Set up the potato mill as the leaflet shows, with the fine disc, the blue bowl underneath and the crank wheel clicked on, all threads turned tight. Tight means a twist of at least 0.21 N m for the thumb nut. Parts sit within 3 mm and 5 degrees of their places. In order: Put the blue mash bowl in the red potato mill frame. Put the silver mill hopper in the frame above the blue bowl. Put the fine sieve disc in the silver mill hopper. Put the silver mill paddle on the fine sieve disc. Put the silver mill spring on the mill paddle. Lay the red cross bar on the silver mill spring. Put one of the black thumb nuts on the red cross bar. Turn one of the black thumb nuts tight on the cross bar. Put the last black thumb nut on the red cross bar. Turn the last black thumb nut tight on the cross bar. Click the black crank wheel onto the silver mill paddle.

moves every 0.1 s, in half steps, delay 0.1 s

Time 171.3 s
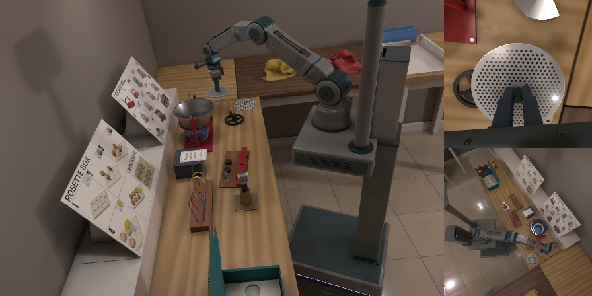C535 R466712682500600501482499598011e526621626

R490416407500486500500
R485424402499484498500
R477438400499482498500
R465452400499480498500
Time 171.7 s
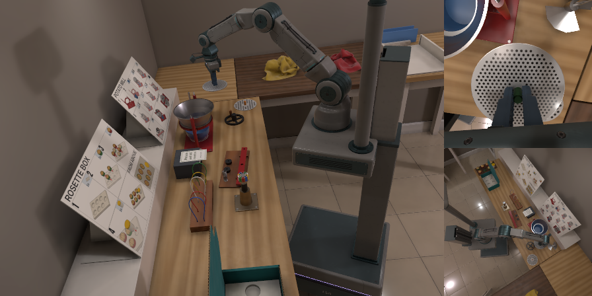C535 R465694663500600501472499596011e531606614

R453472400500478500500
R444490403500478500500
R439512411500478500500
R437532423498480501500
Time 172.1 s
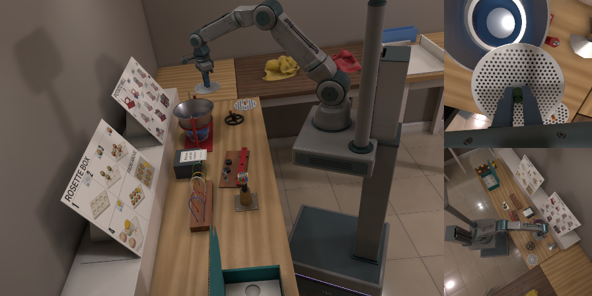C535 R456688643500600501458499591011e530602604

R440550437498482501500
R448560454500486500500e458542499
R458564467500490500500
R468560481500494500500
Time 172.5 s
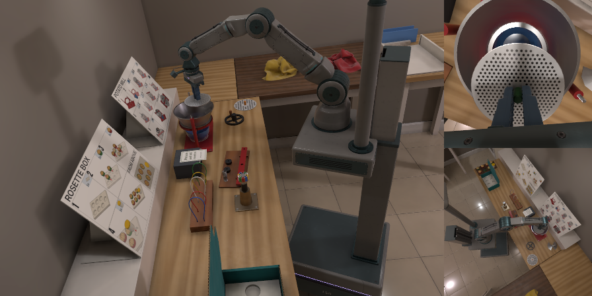C535 R444696629501600501447500585011e521609601

R478548490
R485532495
R494516497
hold
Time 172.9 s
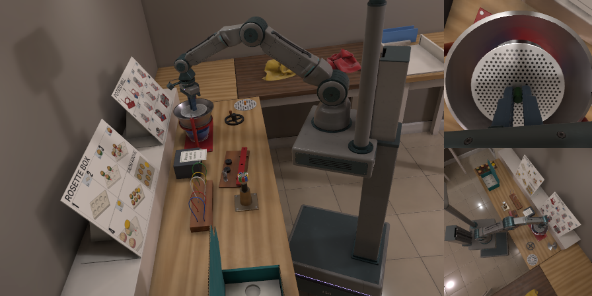C535 R438707626501600501445500583011e515616601

hold
hold
hold
R501504502
R501508502
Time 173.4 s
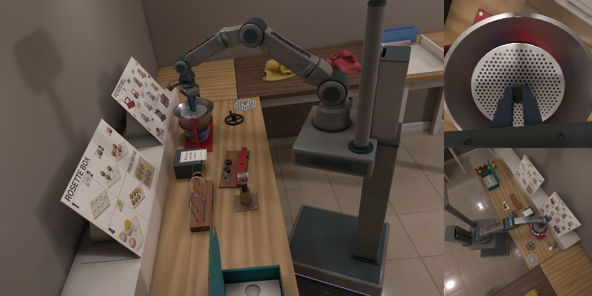C535 R438708626501600501445500583011e515616601

R501516502498498501500
R501524502
R504530502
R503530501
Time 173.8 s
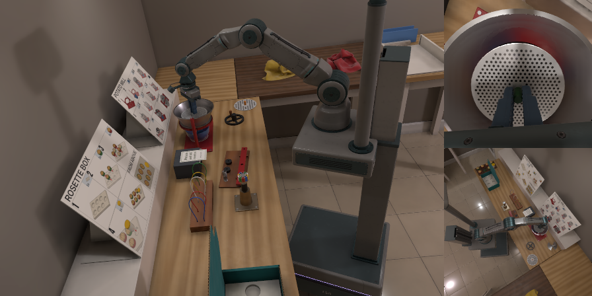C535 R438712627500600500444500583011e515617602

R503526501
R500522500
R500520500
R500520500
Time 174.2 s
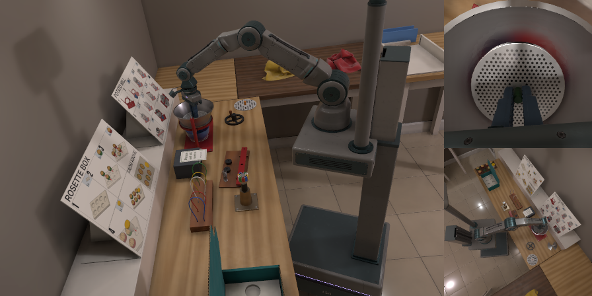C535 R439717627500600500444500583011e513619603

R500520500
R500518500
R500516500
R500514500
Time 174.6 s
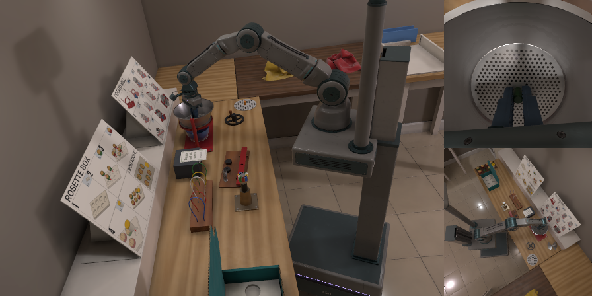C535 R438721627500600500444500583011e512621603

R500510500
hold
hold
R503500501
hold
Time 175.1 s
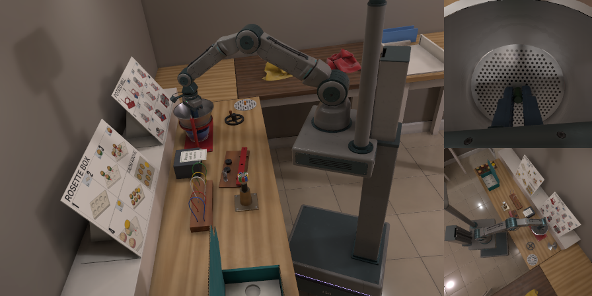C535 R438723627500600500444500583011e511622603

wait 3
R502500499
R502502499500500500521
hold
R500502500
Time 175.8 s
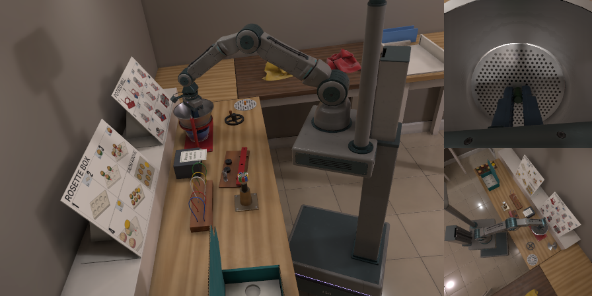C535 R439723627500600500444500583013e512622603

hold
R500500500
R500494500
R500488500
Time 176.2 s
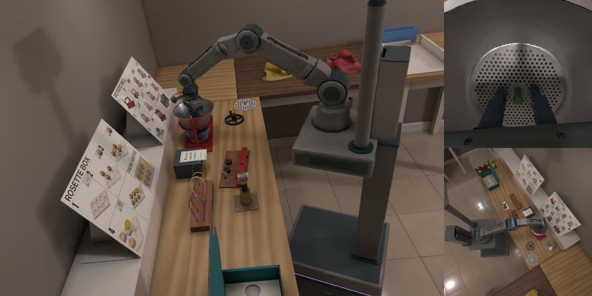C535 R439724627500600500444500583032e511622603

R500476500
R500462500
R500444500
R501432502
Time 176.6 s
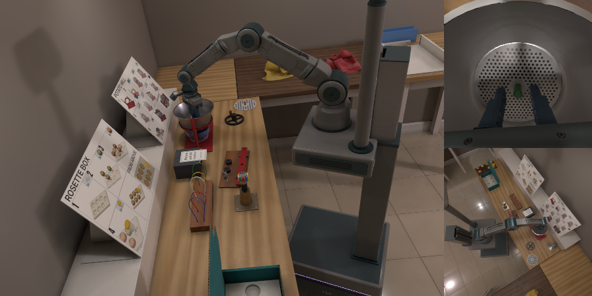C535 R439719627500600500444500583032e513620603

R501430502
R500434500
R500450500
R500468500
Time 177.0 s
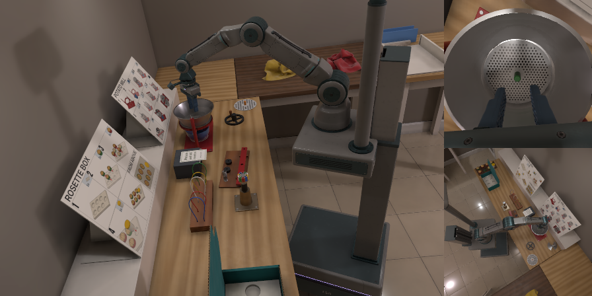C535 R439705627500600500444500583032e516615601

R500486500
hold
hold
hold
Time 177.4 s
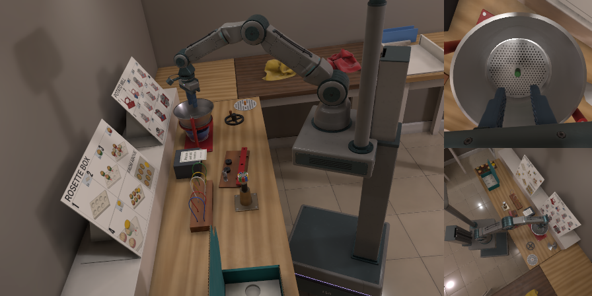C535 R439701627500600500444500583032e517613601

R503492510500502504500
R505482520499504510500
R510466541498504517500e537470525
R513456557498506524500
R515450577497508530500
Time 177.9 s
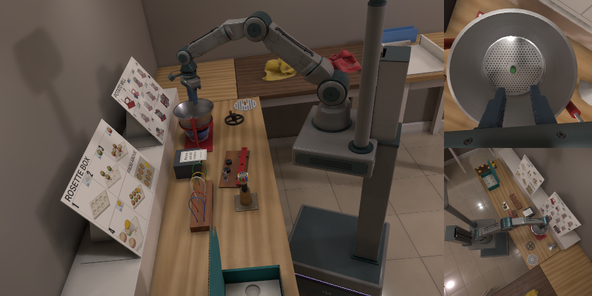C535 R440698630494600499446497584032e521610603

R515452586493508536500
R510464593490510538500
R507478595488512539500
R500496592486514540500
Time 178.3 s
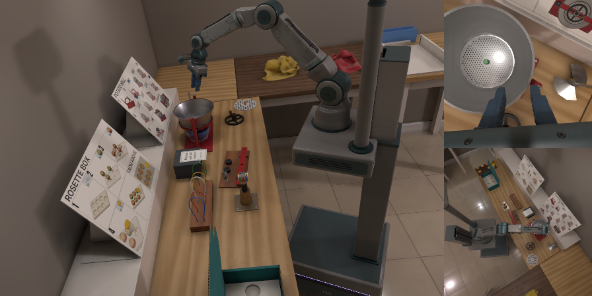C535 R442688648470595497453488587032e533603612

R497510590485518541500
R491526588484522540500
R486538587481524539500
R480554581481526539500
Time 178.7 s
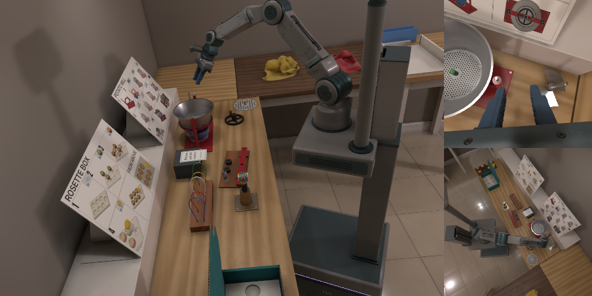C535 R442690666444583493468486594032e542607627

R478564578481526539500e542586603
R475572572483526535500e537602599
R474576566483522531500
R475572552486518524500
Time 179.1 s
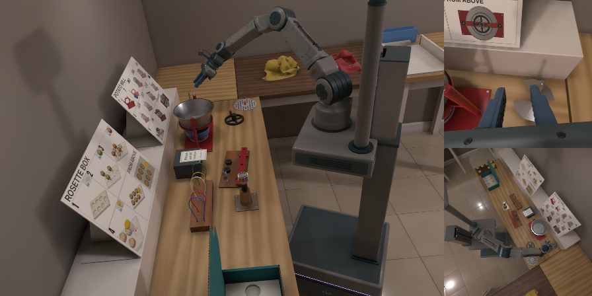C535 R437702683424565495488493599032e549623646

R476562539492514518500
R482544524495508512500
R489528513497504506500
R496512505
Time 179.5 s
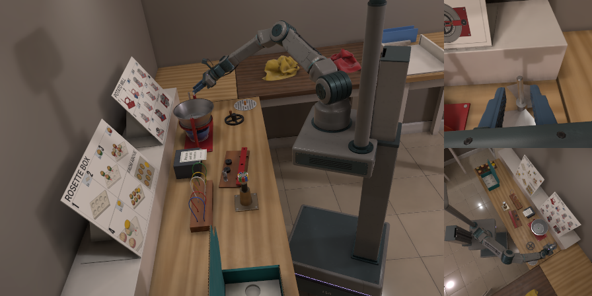C535 R433714692416554499499499600032e551642657

hold
R499500498
hold
hold
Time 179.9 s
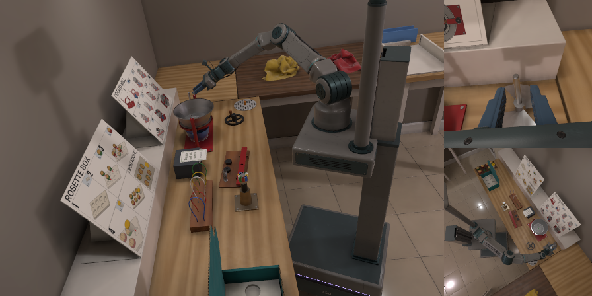C535 R432716692415553499499500600032e551644657

hold
R496502498
R490504499
R483508498
R476512498
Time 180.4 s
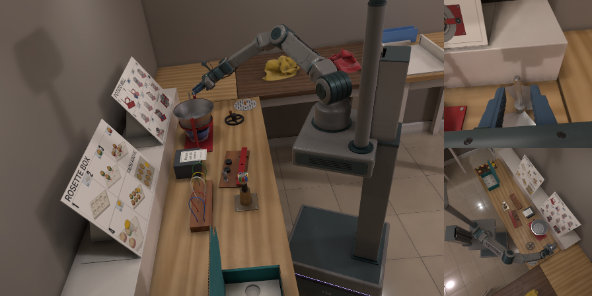C535 R431716692415553499499500600032e550644657

R471516498
R468516498
R472516500
R479514500
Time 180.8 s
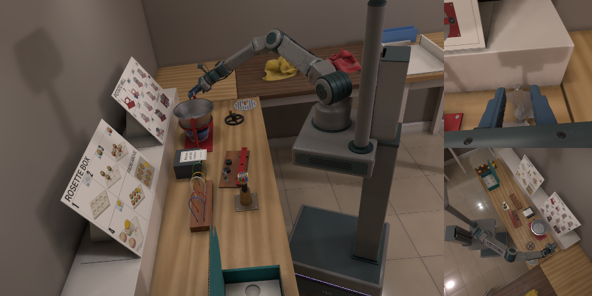C535 R425719692415553499499500600032e545648656

R487508501
R491504501
hold
R497502499
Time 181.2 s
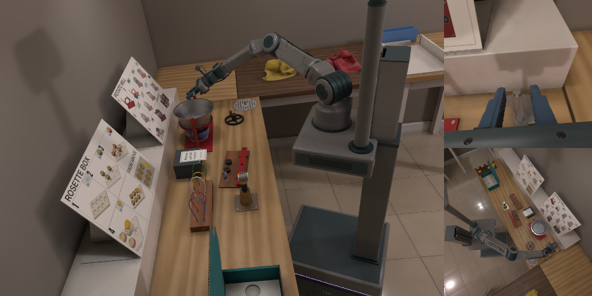C535 R422721692415553499499500600032e541651654

hold
hold
R500498500500502500468
hold
R500498500500500500500
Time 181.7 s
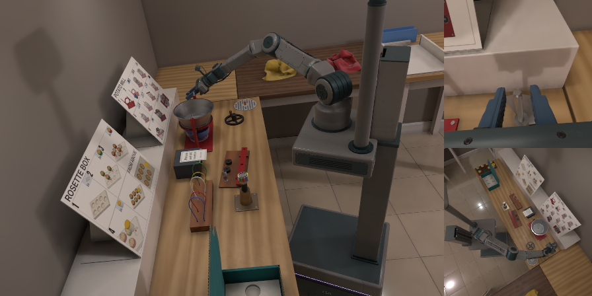C535 R422721692415553500500500600023e541651654

R500500500
hold
R502494499
R502486499
